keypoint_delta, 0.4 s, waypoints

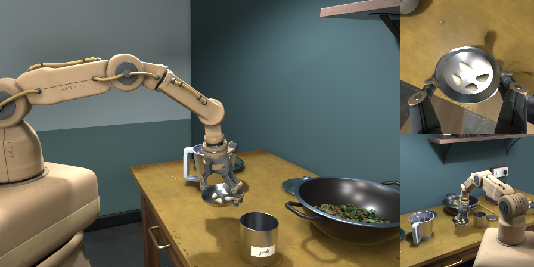R 54 356 776, 12 98 17, 80 0 -60, 88, tips 0 -53 122, 10 50 123, -10 49 123. Camera 1220, 0 24 97, 100 0 0

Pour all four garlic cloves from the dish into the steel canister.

R525477436578470550537470549t500511501i500493501m500492501
